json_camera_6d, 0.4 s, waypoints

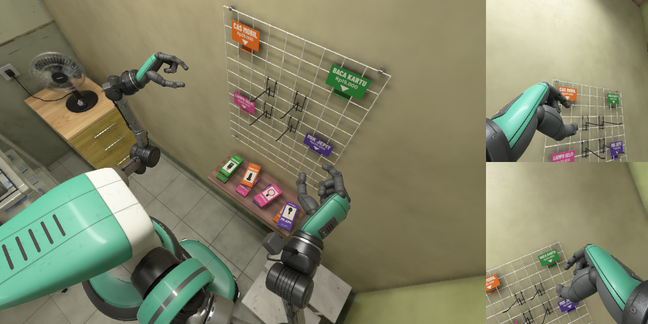R 154 23 505, -5 -70 71, 87 -38 -32, 22, tips 15 19 124, 16 68 125, 6 44 73, -10 40 65, -21 39 59. L -181 -263 723, 95 27 14, -30 87 38, 22, tips 15 -19 124, 16 -68 125, 6 -43 73, -10 -40 65, -21 -39 59. Base. Camera 1131, 1 -52 -85
{"right": {"position": [0.154, 0.023, 0.505], "rotation": [-0.490, -0.605, -0.627, 0.870, -0.378, -0.316], "gripper": 0.022, "thumb": [0.015, 0.019, 0.124], "index": [0.016, 0.068, 0.125], "middle": [0.006, 0.044, 0.073], "ring": [-0.010, 0.040, 0.065], "little": [-0.021, 0.039, 0.059]}, "left": {"position": [-0.181, -0.263, 0.723], "rotation": [0.022, 0.403, -0.915, -0.304, 0.875, 0.377], "gripper": 0.022, "thumb": [0.015, -0.019, 0.124], "index": [0.016, -0.068, 0.125], "middle": [0.006, -0.043, 0.073], "ring": [-0.010, -0.040, 0.065], "little": [-0.021, -0.039, 0.059]}, "base": [0.000, 0.000, 0.000]}

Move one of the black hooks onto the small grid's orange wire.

{"right": {"position": [0.159, 0.031, 0.556], "rotation": [-0.794, -0.530, -0.298, 0.599, -0.599, -0.532], "gripper": 0.023, "thumb": [0.015, 0.021, 0.125], "index": [0.015, 0.073, 0.126], "middle": [0.006, 0.043, 0.075], "ring": [-0.010, 0.040, 0.065], "little": [-0.021, 0.039, 0.060]}, "left": {"position": [-0.148, -0.232, 0.757], "rotation": [0.176, 0.738, -0.652, -0.316, 0.669, 0.673], "gripper": 0.022, "thumb": [0.015, -0.021, 0.125], "index": [0.015, -0.073, 0.126], "middle": [0.006, -0.043, 0.075], "ring": [-0.011, -0.040, 0.066], "little": [-0.020, -0.039, 0.060]}, "base": [0.000, 0.000, 0.000]}
